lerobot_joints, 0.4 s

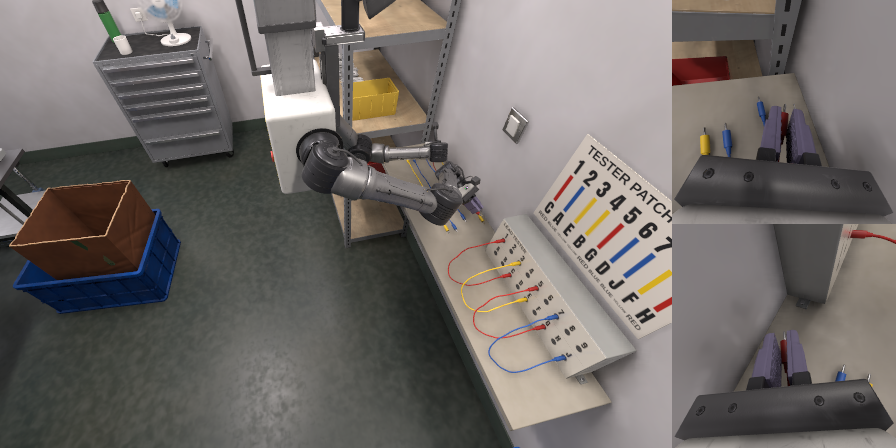R joints 64 12 -98 68 18 -104 -56, 624 -165 88, 46 -76 -47, -86 -52 0, 11. L joints 31 -2 -22 69 -53 -95 -96, 615 236 89, 31 83 -47, 94 -34 1, 11. Torso joints 453. Base. Camera -46 -865 1004, 11 63 -77, 98 -20 -3
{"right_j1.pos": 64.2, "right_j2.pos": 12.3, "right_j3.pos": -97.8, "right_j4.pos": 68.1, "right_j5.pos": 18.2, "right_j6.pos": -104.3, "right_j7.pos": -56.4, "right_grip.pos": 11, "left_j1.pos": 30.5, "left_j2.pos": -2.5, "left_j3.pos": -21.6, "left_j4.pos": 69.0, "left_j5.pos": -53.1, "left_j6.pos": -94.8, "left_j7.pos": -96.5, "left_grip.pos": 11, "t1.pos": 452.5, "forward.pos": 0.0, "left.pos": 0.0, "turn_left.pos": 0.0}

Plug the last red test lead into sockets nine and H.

{"right_j1.pos": 68.5, "right_j2.pos": 25.5, "right_j3.pos": -102.7, "right_j4.pos": 96.7, "right_j5.pos": 13.0, "right_j6.pos": -103.7, "right_j7.pos": -60.3, "right_grip.pos": 0, "left_j1.pos": 20.9, "left_j2.pos": -0.5, "left_j3.pos": -28.8, "left_j4.pos": 93.1, "left_j5.pos": -52.2, "left_j6.pos": -96.3, "left_j7.pos": -111.0, "left_grip.pos": 0, "t1.pos": 452.6, "forward.pos": -0.1, "left.pos": 0.0, "turn_left.pos": 0.0}
